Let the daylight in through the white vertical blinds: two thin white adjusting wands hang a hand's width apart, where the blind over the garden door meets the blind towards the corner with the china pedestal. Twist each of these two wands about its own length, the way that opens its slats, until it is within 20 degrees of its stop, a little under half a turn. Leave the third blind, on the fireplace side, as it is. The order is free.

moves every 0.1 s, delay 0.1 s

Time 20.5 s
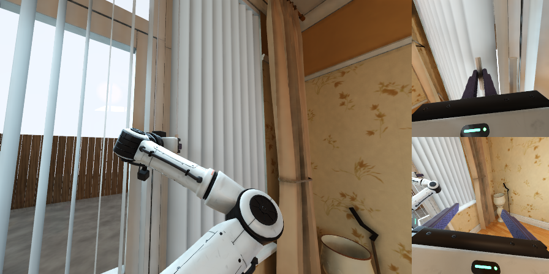C495 R605549197514515598592536481128e563606121 L475496395513500599401500513016e531537315

L498501500500482500500
L498501500500482500500
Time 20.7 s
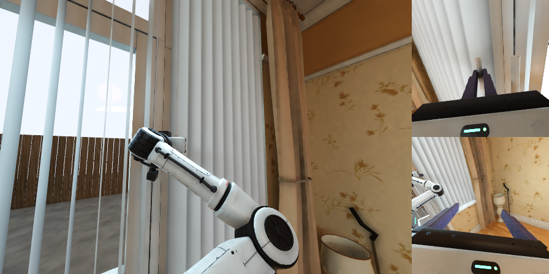C495 R605549197514515598591536481128e562606121 L475496395498500600400500498016e534544313

L498501500500483500500
L498501500500483500500
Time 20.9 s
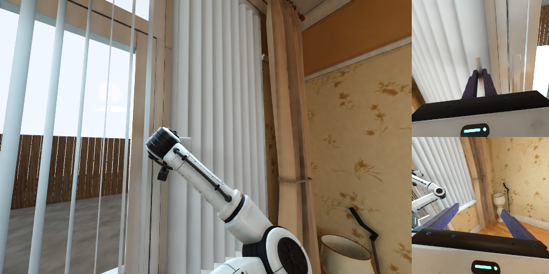C495 R605549197514515598591536481128e562606121 L474496395483500599401500483016e536551311

L498501500500482500500
L498501500500482500500
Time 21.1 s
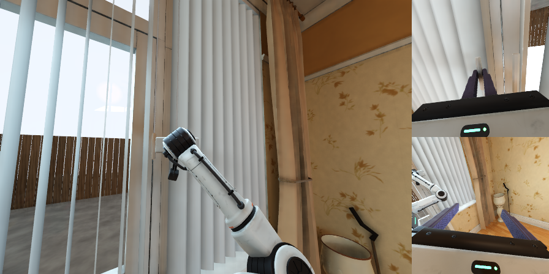C495 R605549197514515598591536481128e562606121 L474496395469500595405500469016e537556310

L498501500500483500500
L499501500500483500500
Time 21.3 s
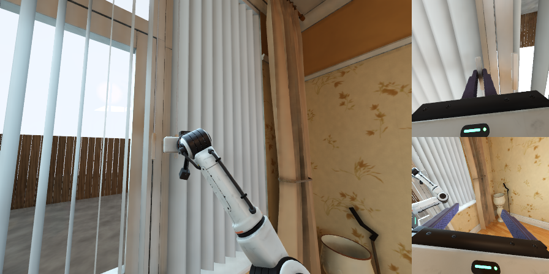C495 R605549197514515598591536481128e562606121 L474496395456500590410500456016e536560311

L499501499500483501500
L499501499500483501500
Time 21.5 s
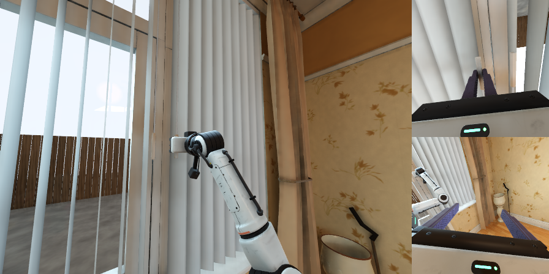C495 R605549197514515598592536481128e563606121 L473496395443500582418500443016e535562313

L499501499500483500500
L499501499500482500500
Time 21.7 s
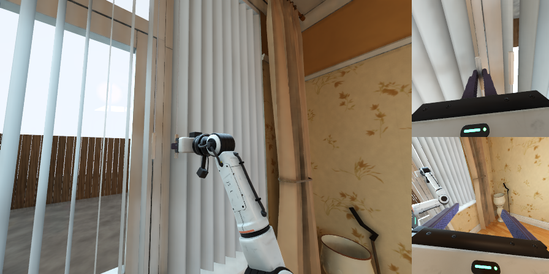C495 R605549197514515598592536481128e563606121 L473496394432500573427500432016e533564316

L499501499500482500500
L499501499500483500500
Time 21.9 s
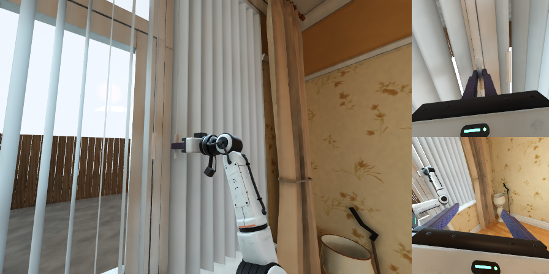C495 R605549197514515598592536481128e563606121 L473496394422499562438500422016e530564320

L499501499500484499500
L499501499500491499500
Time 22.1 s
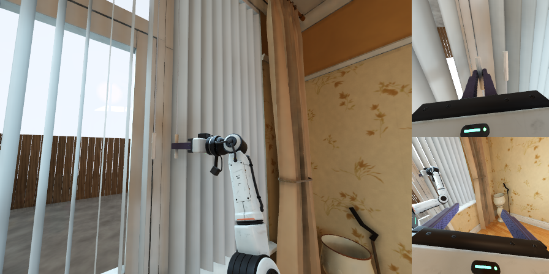C495 R605549197514515598592536481128e563606121 L473496394414499551449500414016e527562324

L500501500500498500500
hold
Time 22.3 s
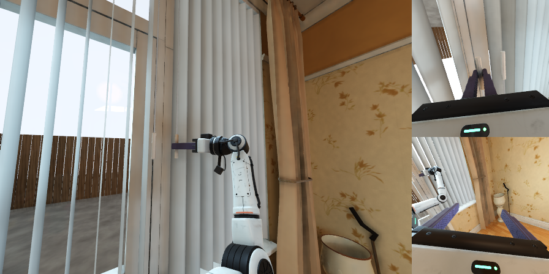C495 R605549197514515598592536481128e563606121 L472496394411499546454500411016e526561325

hold
L500501500500501499513
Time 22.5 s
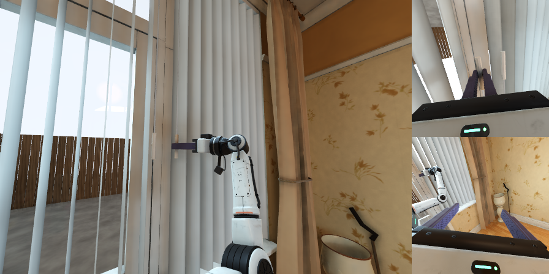C495 R605549197514515598592536481128e563606121 L472496394411499546454500411016e526561325

L500501500500502499500
L500501500500502500500
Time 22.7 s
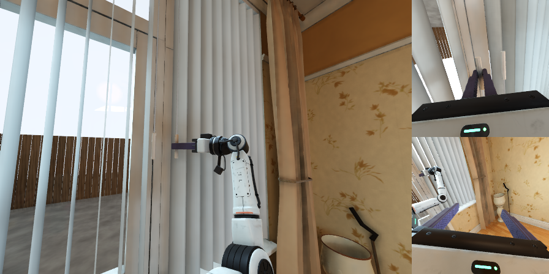C495 R605549197514515598592536481128e563606121 L472496394412500548452500412016e527561325

L500501500500503500500
L501500501500506500500
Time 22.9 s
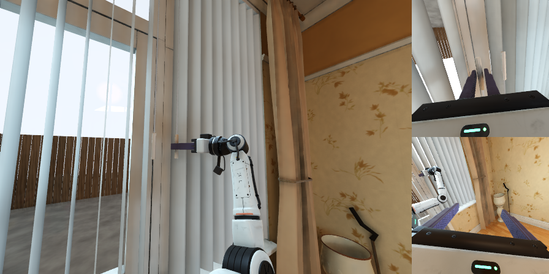C495 R605549197514515598592536481128e563606121 L472496394413500550450500413029e527562324

L501499501500508500500
L500500501500512500500
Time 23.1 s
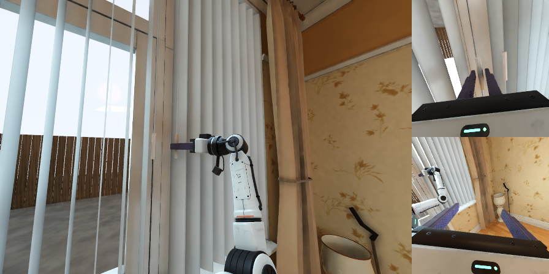C495 R605549197514515598592536481128e563606121 L473496394416500555445500416029e528563322

L501501502499516500500
L501500501499517500500
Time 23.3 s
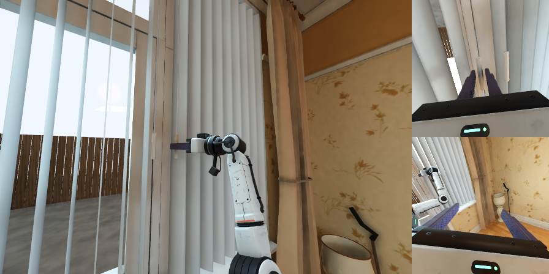C495 R605549197514515598592536481128e563606121 L473496394424500565435500424029e531564319

L501499500500517500500
L501500501500517499500
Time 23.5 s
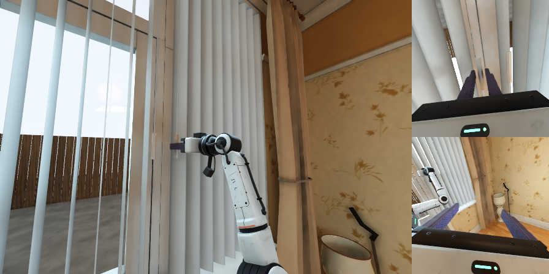C495 R605549197514515598592536481128e563606121 L473496394431500572428499431029e532564317

L501500501500517500500
L501500501500517500500
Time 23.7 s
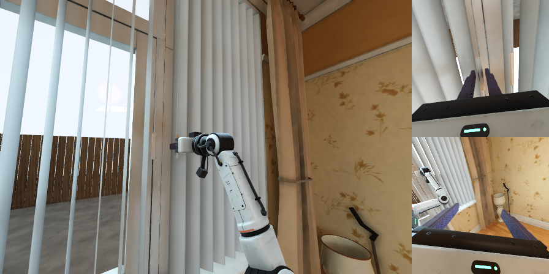C495 R605549197514515598592536481128e563606121 L473496395444500583417500444029e536561312

L501500501500517500500
L502500501500517500500
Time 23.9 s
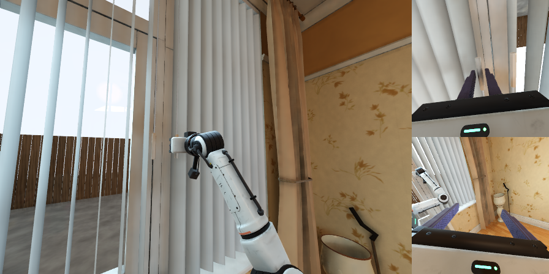C495 R605549197514515598592536481128e563606121 L473496395455500589411500455029e537558309

L502500500500517500500
L502500500500517500500
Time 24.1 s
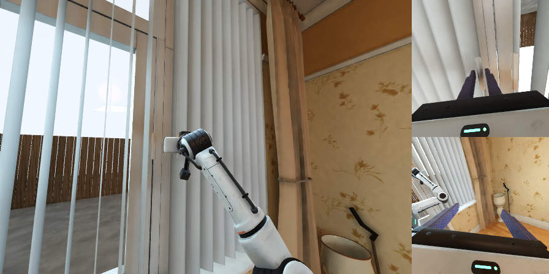C495 R605549197514515598592536482128e563606121 L474496395468500595405500468029e538554308

L501500501500517500500e498474500
L501500501500517500500
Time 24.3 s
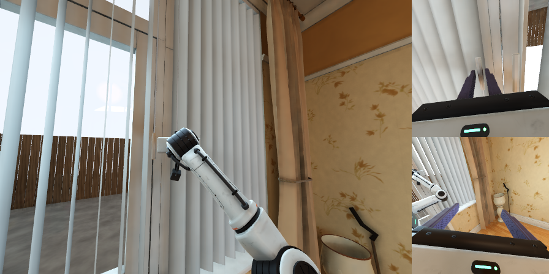C495 R605549197514515598592536482128e563606121 L474496395477500597403500477029e537552308

L502500500500517500500
L502500500500517500500
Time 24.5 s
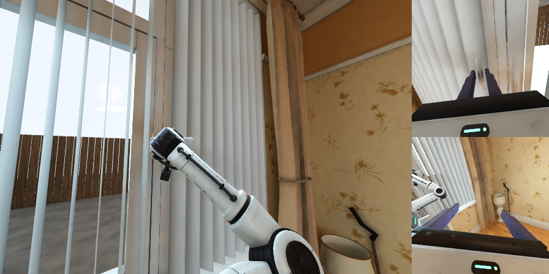C495 R605549197514515598592536482128e563606121 L475496395493500600400500493029e536542310

L501500500499517500500
L501500500499517500500
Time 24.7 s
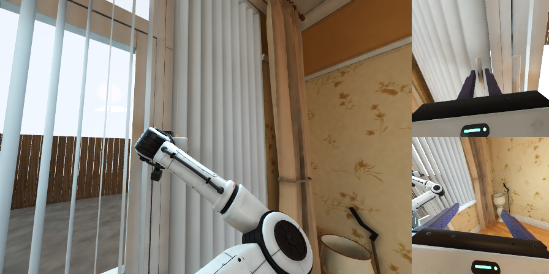C495 R605549197514515598592536482128e563606121 L475496395506500600400500506029e532536312

L502500500500516500500
L501500500500510500500
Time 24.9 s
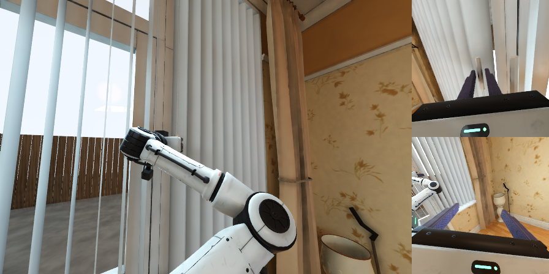C495 R605549197514515598592536482128e563606121 L475496395519500598402500519029e529529314

hold
hold
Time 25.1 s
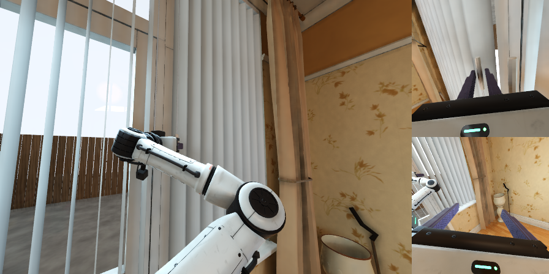C495 R605549197514515598592536482128e563606121 L475496395522500598402500522029e527528315

L501501500500500500471
hold
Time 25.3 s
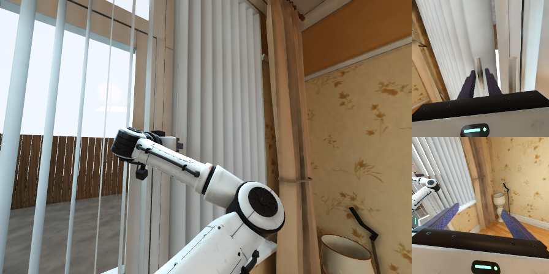C495 R605549197514515598592536482128e563606121 L475496395522500598402500522029e527528315

L500500500
hold
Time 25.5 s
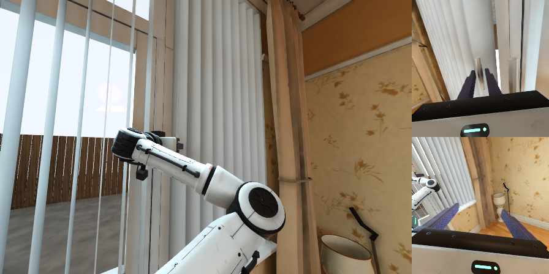C495 R605549197514515598592536481128e563606121 L476496395522500598402500522029e527528315

hold
hold
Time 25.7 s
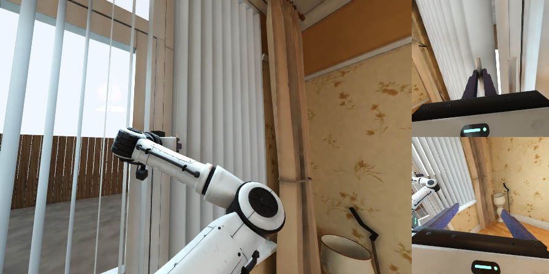C495 R605549197514515598592536481128e563606121 L475496395522500598402500522016e527528315

L500500500500499500500
L499500500500492500500
L499500500500484500500
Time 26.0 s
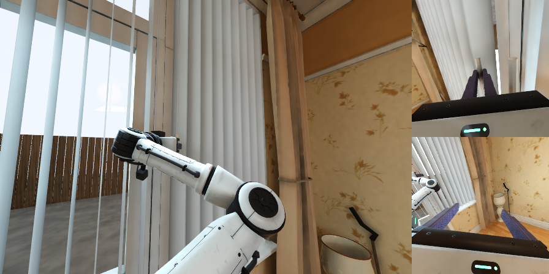C495 R605549197514515598592536481128e563606121 L475496395520500598402500520016e529530314

L498500500500481500500
L498500500500482500500
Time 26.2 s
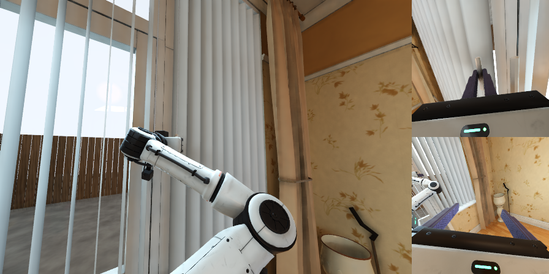C495 R605549197514515598591536481128e563606121 L475496395505500600400500505016e534538311

L498500500500482500500
L498501500500482500500
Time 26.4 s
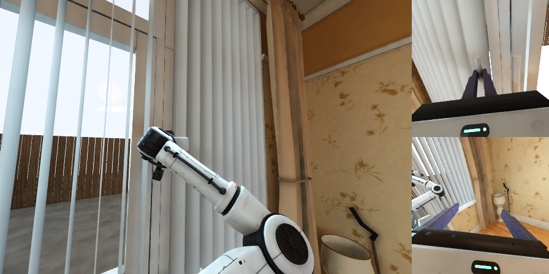C495 R605549197514515598591536481128e563606121 L474496395490500600400500490016e536545309

L498501500500482500500
L498501500500483500500
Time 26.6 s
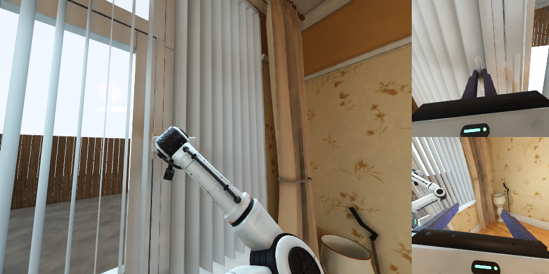C495 R605549197514515598591536481128e563606121 L474496395475501597403500475016e538551307

L498501500500483501500
L499501499500482501500
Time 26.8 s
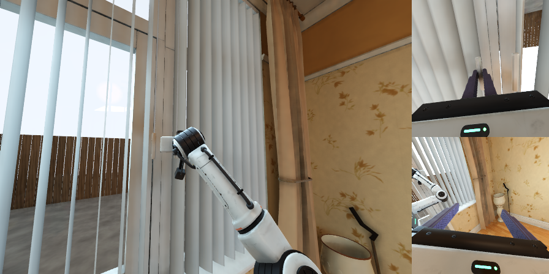C495 R605549197514515598591536481128e563606121 L474496395462501592408500462016e538556307

L499501499500482501500
L499501499500483500500
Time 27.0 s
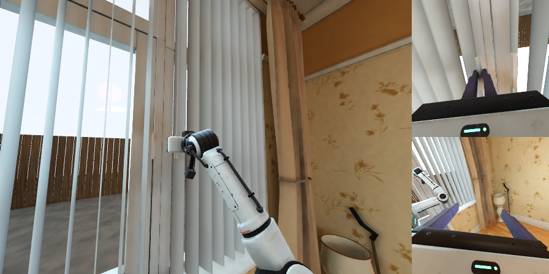C495 R605549197514515598592536481128e563606121 L473496395448500585415500448016e537560309

L499501499500483500500
L499500499500482500500
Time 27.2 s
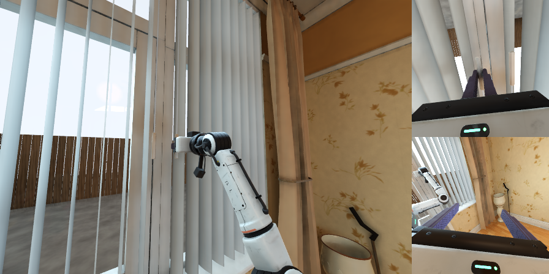C495 R605549197514515598592536481128e563606121 L473496394436500577423500436016e535562313

L499501499500482501500
L499501499500482501500
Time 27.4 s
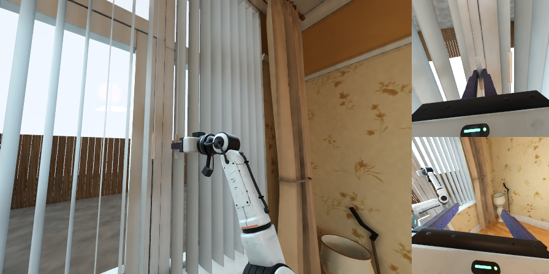C495 R605549197514515598592536481128e563606121 L473496394425500566434500425016e532562317

L499501498500483500500
L499501498500483500500
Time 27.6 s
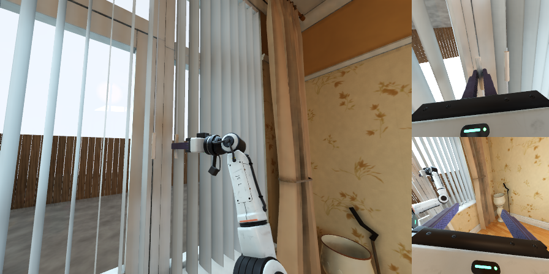C495 R605549197514515598592536481128e563606121 L473496394416500555445500416016e529561322

L500501498500482500500
L500501498500483500500
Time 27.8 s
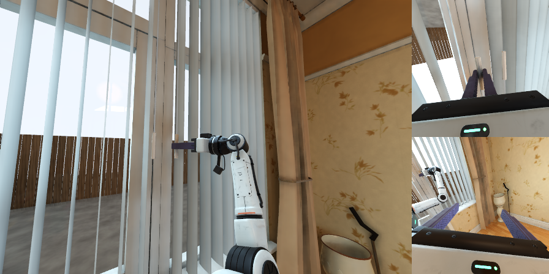C495 R605549197514515598592536481128e563606121 L472495393409500542458500409016e526558326

L500501499500490500500
hold
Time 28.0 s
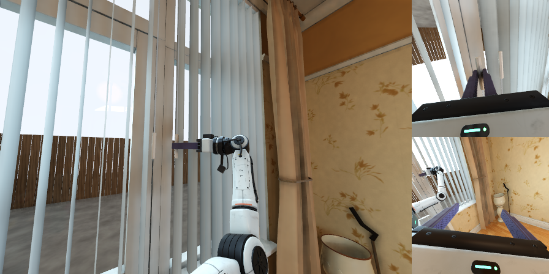C495 R605549197514515598592536481128e563606121 L472496393405500531469500405016e523555329

hold
hold
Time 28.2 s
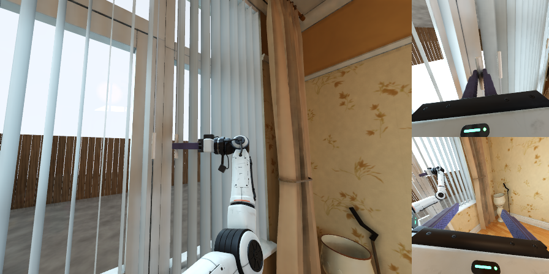C495 R605549197514515598592536481128e563606121 L472495393405500530470500405016e523555329

L500501499500500500513
L501501499
hold
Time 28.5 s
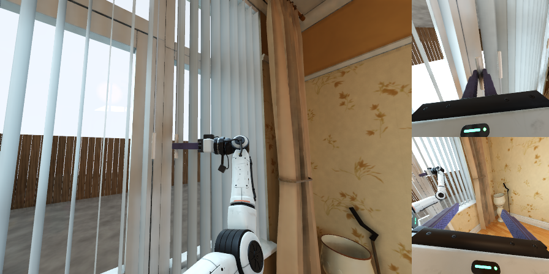C495 R605549197514515598592536481128e563606121 L472496393405500530470500405016e523555328

L501500500
hold
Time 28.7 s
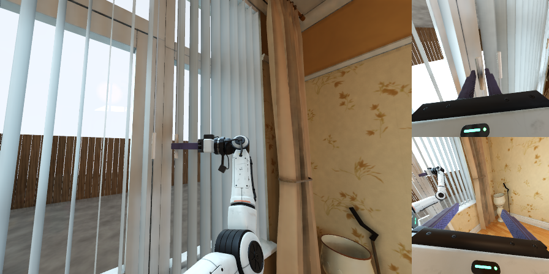C495 R605549197514515598592536481128e563606121 L473496393405500530470500405029e523555329

hold
L500500500
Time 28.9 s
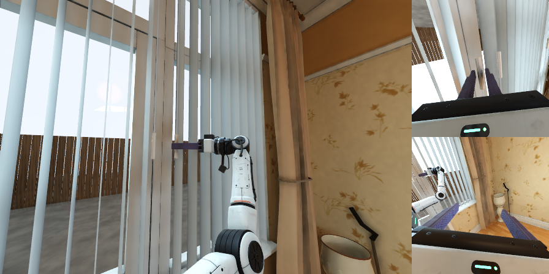C495 R605549197514515598592536481128e563606121 L473496393405500530470500405029e523555329

L501500500
L503500499
L505500498
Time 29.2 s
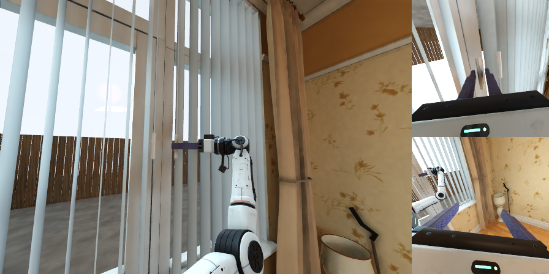C495 R605549197514515598592536481128e563606121 L473496393405500530470500405029e523555328

L509501497500501500500
L516502495500502500500
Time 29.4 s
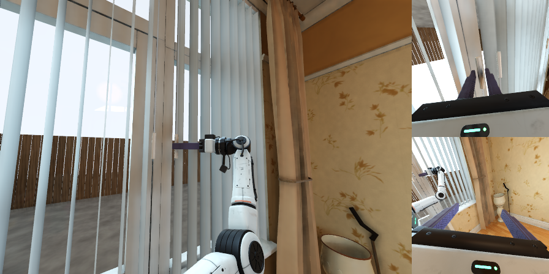C495 R605549197514515598592536481128e563606121 L474496393405500530470500405029e524555328

L523503492500504500500
L527504488500507500500e517509479
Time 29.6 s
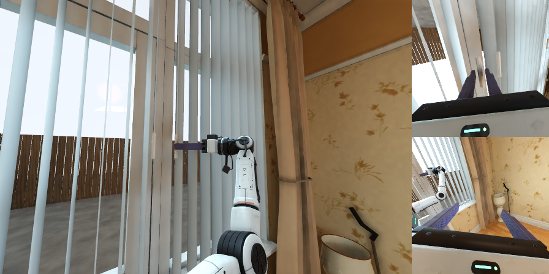C495 R605549197514515598592536481128e563606121 L478496391405500533467500405029e526556325

L528507484500510500500e520514475
L526508482500512500500
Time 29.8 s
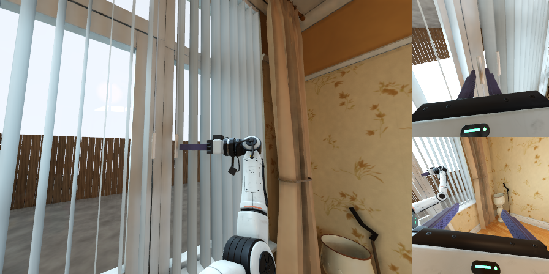C495 R605549197514515598592536481128e563606121 L485497388408500539461500408029e531560320

L521510481500513500500
L517510480500514499500
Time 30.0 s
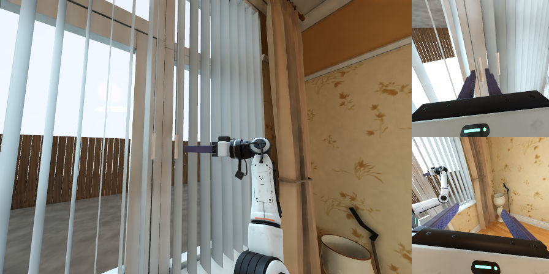C495 R605549197514515598592536481128e563606121 L490500384412499548452500412029e534565313

L511507484500511499500
L504503492
